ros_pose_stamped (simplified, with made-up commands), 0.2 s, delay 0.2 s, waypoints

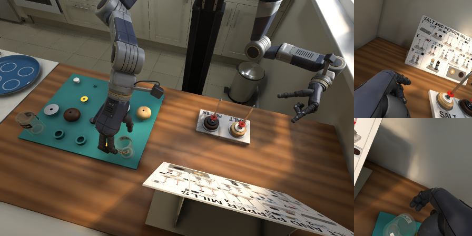R 704 -142 968, 1 5 -100, 96 -26 0, 65, tips 15 7 124, 24 87 125, 6 87 125, -10 40 66, -21 39 60. L 403 390 951, 30 -81 -50, -94 -34 0, 72, tips 15 12 123, 15 -106 124, 6 -44 74, -10 -40 66, -22 -39 59. Base. Camera 928 48 1463, -57 -8 -82, -24 97 7
right_pose: {position: {x: 0.7038, y: -0.1420, z: 0.9678}, orientation: {x: -0.794, y: -0.607, z: -0.021, w: 0.017}}
right_gripper: {position: 0.0652}
right_thumb: {thumb_x: 0.0150, thumb_y: 0.0068, thumb_z: 0.1244}
right_index: {index_x: 0.0238, index_y: 0.0867, index_z: 0.1254}
right_middle: {middle_x: 0.0062, middle_y: 0.0873, middle_z: 0.1252}
right_ring: {ring_x: -0.0100, ring_y: 0.0402, ring_z: 0.0659}
right_little: {little_x: -0.0213, little_y: 0.0389, little_z: 0.0598}
left_pose: {position: {x: 0.4029, y: 0.3905, z: 0.9506}, orientation: {x: 0.709, y: -0.498, z: 0.410, w: 0.285}}
left_gripper: {position: 0.0719}
left_thumb: {thumb_x: 0.0151, thumb_y: 0.0123, thumb_z: 0.1230}
left_index: {index_x: 0.0153, index_y: -0.1056, index_z: 0.1237}
left_middle: {middle_x: 0.0062, middle_y: -0.0437, middle_z: 0.0742}
left_ring: {ring_x: -0.0097, ring_y: -0.0402, ring_z: 0.0660}
left_little: {little_x: -0.0216, little_y: -0.0386, little_z: 0.0594}
base: {forward: 0.0000, left: 0.0000, turn_left: 0.000}

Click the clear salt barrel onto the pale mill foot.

right_pose: {position: {x: 0.7023, y: -0.1405, z: 0.9461}, orientation: {x: -0.794, y: -0.607, z: -0.021, w: 0.017}}
right_thumb: {thumb_x: 0.0151, thumb_y: 0.0063, thumb_z: 0.1243}
right_index: {index_x: 0.0237, index_y: 0.0868, index_z: 0.1254}
right_middle: {middle_x: 0.0062, middle_y: 0.0879, middle_z: 0.1252}
right_ring: {ring_x: -0.0100, ring_y: 0.0400, ring_z: 0.0666}
right_little: {little_x: -0.0207, little_y: 0.0390, little_z: 0.0598}
left_pose: {position: {x: 0.4029, y: 0.3900, z: 0.9508}, orientation: {x: 0.713, y: -0.500, z: 0.402, w: 0.284}}
left_gripper: {position: 0.0709}
left_thumb: {thumb_x: 0.0151, thumb_y: 0.0120, thumb_z: 0.1231}
left_index: {index_x: 0.0163, index_y: -0.1057, index_z: 0.1242}
left_middle: {middle_x: 0.0060, middle_y: -0.0433, middle_z: 0.0747}
left_ring: {ring_x: -0.0098, ring_y: -0.0402, ring_z: 0.0659}
left_little: {little_x: -0.0214, little_y: -0.0386, little_z: 0.0600}
base: {forward: -0.0004, left: 0.0002, turn_left: 0.000}
